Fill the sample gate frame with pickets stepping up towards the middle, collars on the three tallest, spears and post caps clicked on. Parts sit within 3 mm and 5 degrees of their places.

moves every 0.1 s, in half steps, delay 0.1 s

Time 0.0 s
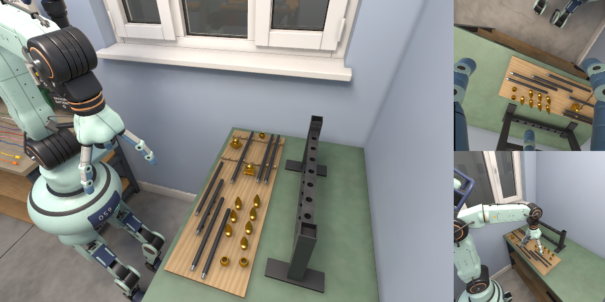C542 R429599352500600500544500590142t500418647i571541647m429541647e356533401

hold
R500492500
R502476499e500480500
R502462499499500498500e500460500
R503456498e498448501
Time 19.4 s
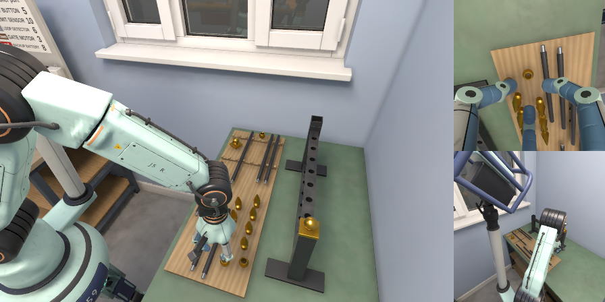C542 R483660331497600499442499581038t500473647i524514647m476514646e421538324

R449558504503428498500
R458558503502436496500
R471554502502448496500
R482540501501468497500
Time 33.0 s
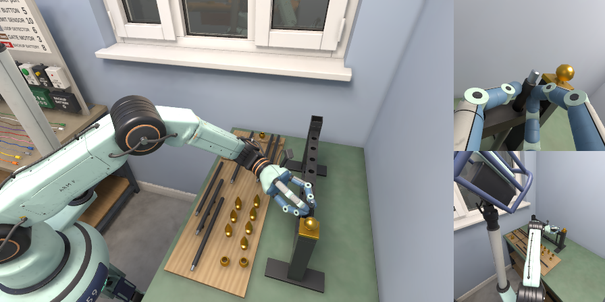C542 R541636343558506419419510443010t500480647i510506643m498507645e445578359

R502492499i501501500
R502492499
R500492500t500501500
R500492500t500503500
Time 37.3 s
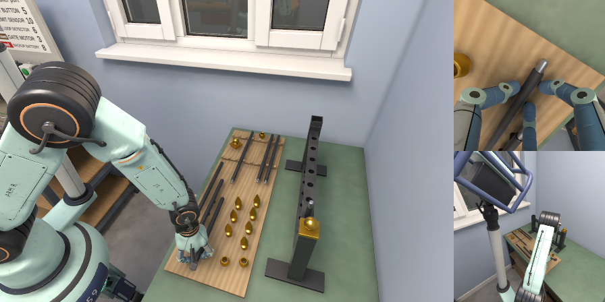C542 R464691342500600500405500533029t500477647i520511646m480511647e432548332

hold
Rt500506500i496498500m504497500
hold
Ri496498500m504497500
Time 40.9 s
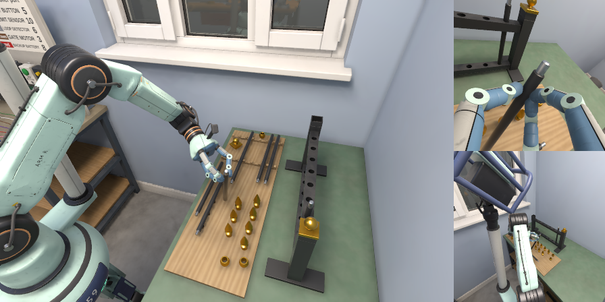C542 R490637378556536426418512444008t500482646i504507643m493507642e418554373

R572422521483482503500
R577412490489492497500
R581406468493498492500
R580406455492500491500
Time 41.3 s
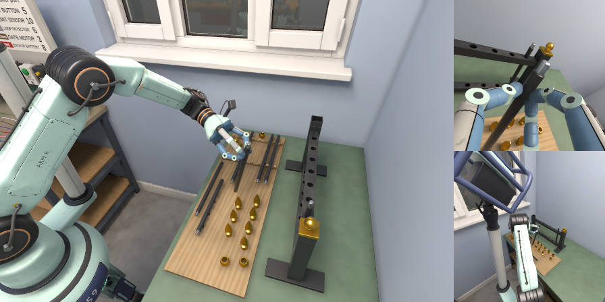C542 R506620383565527429426502433008t500482646i504507643m493507642e420554371

R579406448487500489500
R574406449483500487500
R574404449485498486500
R575404446488498486500
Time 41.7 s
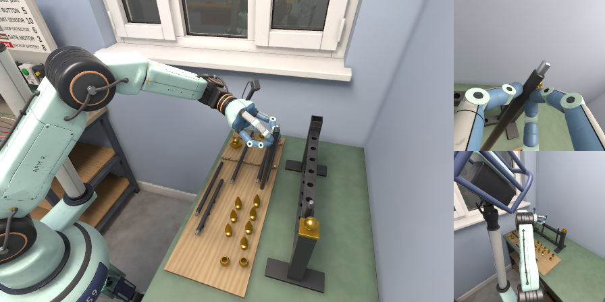C542 R523599372566516427425502433008t500482646i504507643m493507643e424553364

R572410445490498487500
R567426448490498490500
R559448455490498494500
R542486469492498498500
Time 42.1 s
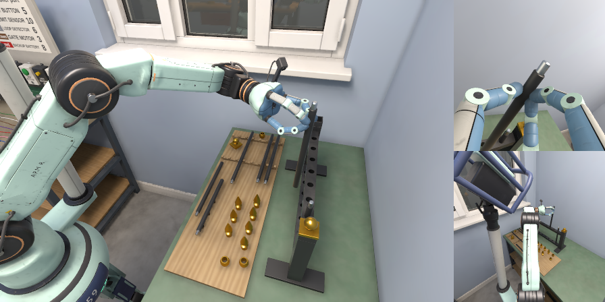C542 R539580360567504426426503433008t500482646i504507643m493507643e428553358

R526512481495498499500
R514524492
R503522498497500499500
hold
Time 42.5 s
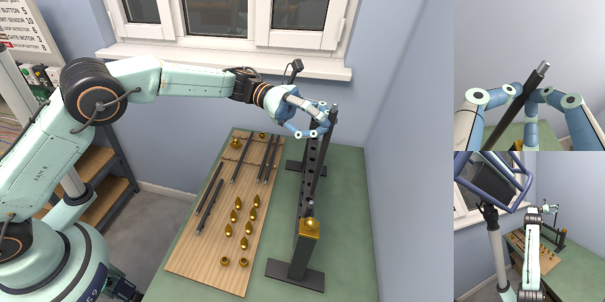C542 R545580356568501427427501432008t500482646i504507643m493507642e432556356

hold
hold
R500500500
hold
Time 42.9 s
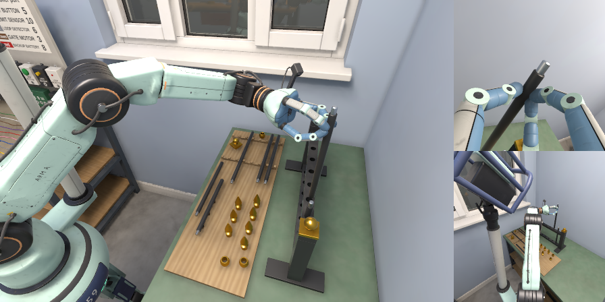C542 R545581356568500426426501432008t500482646i504507643m493507642e432556357

R500504500
R500508500499500503500
R499510503
R499510503
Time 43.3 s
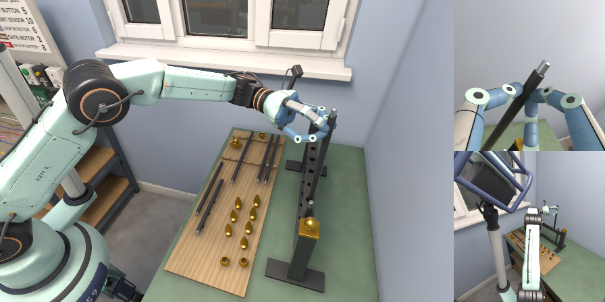C542 R545582356568500426426500432008t500482646i504507643m493507642e433557357

R500510500498500501500
R500510500
R500510500
R500510500
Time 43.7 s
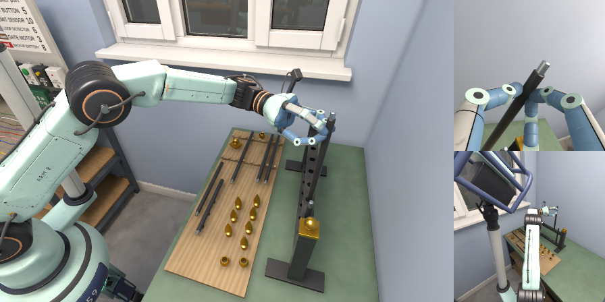C542 R545585356568500426426499432008t500482646i504507643m493507642e433557357

R500506500
hold
hold
R500516500
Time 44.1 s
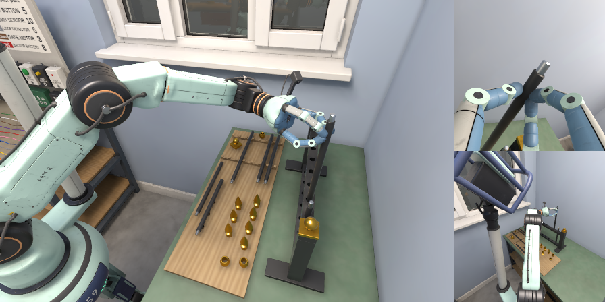C542 R545586356568500426426499432008t500482646i504507643m493507642e433558357

R500534500
R500558500
R500578500
R500588500
